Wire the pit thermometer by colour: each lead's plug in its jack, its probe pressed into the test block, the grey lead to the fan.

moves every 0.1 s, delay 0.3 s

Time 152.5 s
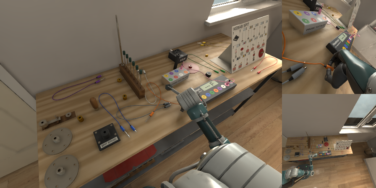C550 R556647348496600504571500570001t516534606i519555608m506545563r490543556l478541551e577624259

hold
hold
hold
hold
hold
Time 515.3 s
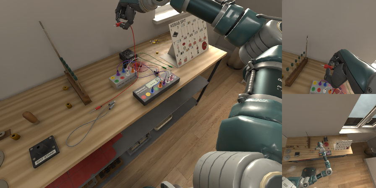C550 R475555388453588503450471581001t518534606i518556608m507545562r489543556l478542551e575541320

R520530513507501482500
R524539513510502477500
R526544509511502473500i502492496
R524543503512501472500e499501501
R521543496513500472500i501493496e501503500
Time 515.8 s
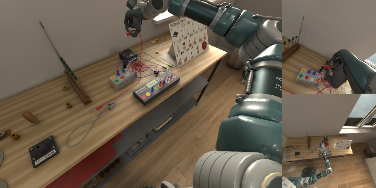C550 R485568396478597513445477580001t518534606i518556608m507545562r489543556l478542551e575541320

R519543488514499472500e501504500
R516543479513499474500
R512541472513498475500i502493496
R508539465512498477500t501509496i502491495
R504537460512497480500t501511495i502490494
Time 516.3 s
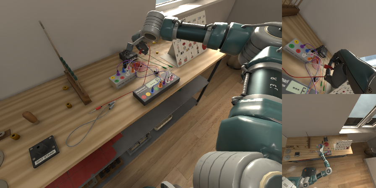C550 R499593395528589536436489576001t518534606i519556608m507545562r489543556l478542551e575543320

R502535460510498483500t501512494i502488493
R501534463508498486500t501514493i502487492e486508509
R501532468506499489500t502515491i503486491
R500530472505499492500
R500528478504499494500
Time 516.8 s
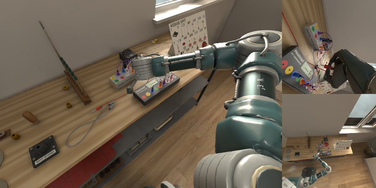C550 R502609379551569551432497573001t518534606i519556608m507545562r489543556l478542551e573548322

R500525484502499495500t501514493i502487492
R500522491501499497500t501509496i502491495
R501519496t501506497i501493496
R502515499e502516498
R501512499e501512499
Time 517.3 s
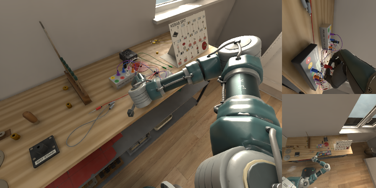C550 R503624368558559557430501571001t518534606i520556608m507545562r489543556l478542551e565555327

R501508499e501508499
R500504500e498503500
R500501500
R500501499
hold
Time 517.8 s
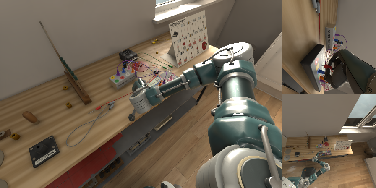C550 R503630368558559557430501571001t518534606i519556608m507545562r489543556l478542551e565559327

hold
hold
hold
R500499499
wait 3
R499500499
R497501498
R496502496
R495503495
R496503496501500500500
R496502496
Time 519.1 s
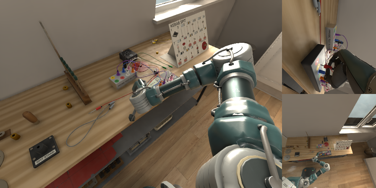C550 R503631368558559557430501571001t518534606i519556608m507545562r489543556l478542551e565559327

R497502497
R498503497
R499503498
R499502498
R499501498
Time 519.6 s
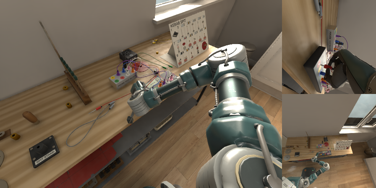C550 R501632367558558557430500571001t518534606i519556608m507545562r489543556l478542551e562561328

R500501498
R500501498
R500501499
R499501499
R499502499
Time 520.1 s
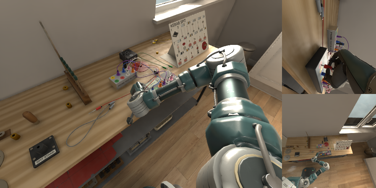C550 R501634366558558557430500571001t518534606i519556608m507545562r489543556l478542551e562561328

R500499499t501508496
Ri501492496
hold
hold
hold
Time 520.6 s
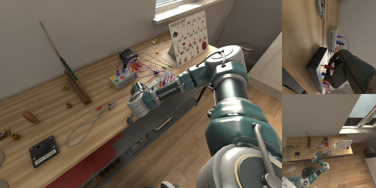C550 R501634366558559557430500571001t518534606i519556608m507545562r489543556l478542551e562562328

hold
Rt500507497i501493497
R500498499
R500497500t501507497
R500497501i501493496
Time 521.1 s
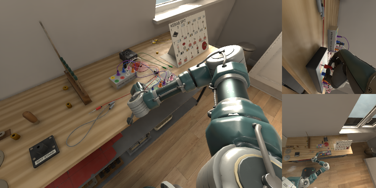C550 R501634366558559557430500571001t518534606i519556608m507545562r489543556l478542551e562562328

R501498502
R500500501
hold
R499501498
R500501498
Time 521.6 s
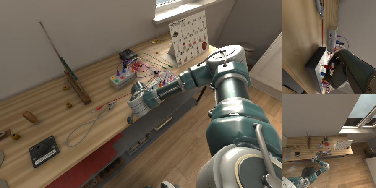C550 R501633367558559557430500571002t518534606i519556608m507545562r489543556l478542551e562561328

R500501498
R499501498
R499501498
R499502498
R500502498
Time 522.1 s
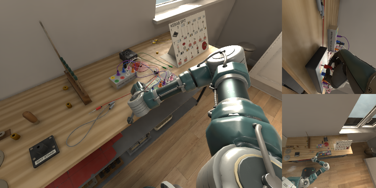C550 R501634367558558557430500571002t518534606i519556608m507545562r489543556l478542551e562562328

hold
R500499499t501508496
hold
hold
hold
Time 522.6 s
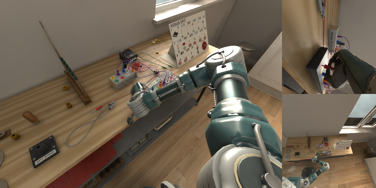C550 R501635367558558557430500571002t518534606i519556608m507545562r489543556l478542551e562562328

hold
hold
R500499498t500507497
hold
R499499496
R498499495
